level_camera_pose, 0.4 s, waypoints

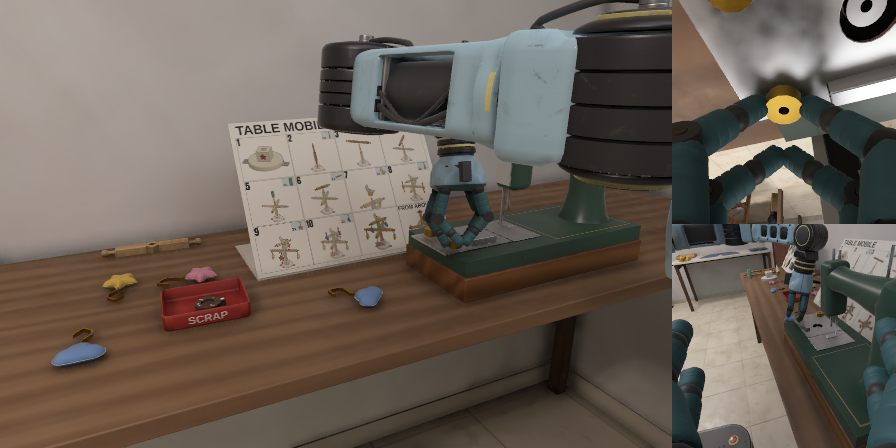R 631 105 782, -99 7 -14, -14 9 99, 112, tips 19 -66 131, 19 66 131, -19 66 131, -19 -66 131. L 192 275 739, 2 97 -25, 100 0 8, 17, tips 19 17 130, 19 -17 131, -19 -6 126, -19 6 126. Camera 370, -1 31 95, 100 2 0
R658526445401507486486509599112t500500500i500500500m500500500r500500500 L548569435502597475600500508017t500500500i500500500m500500500r500500500

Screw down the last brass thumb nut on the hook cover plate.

L544569437479597486555500416003t500488495i500521491m500507497r500493497
